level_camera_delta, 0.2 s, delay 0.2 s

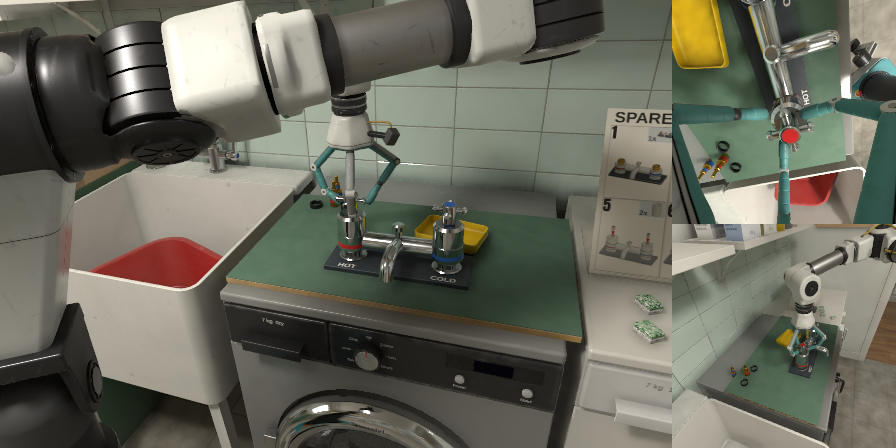R 9 428 809, 0 100 0, -91 0 -43, 46, tips 0 -29 168, 25 15 167, -25 15 167. Base. Camera 1383, -3 48 88, 100 6 0

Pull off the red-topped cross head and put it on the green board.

R496502498500500500497t500503500i498499500m502499500 B500500500
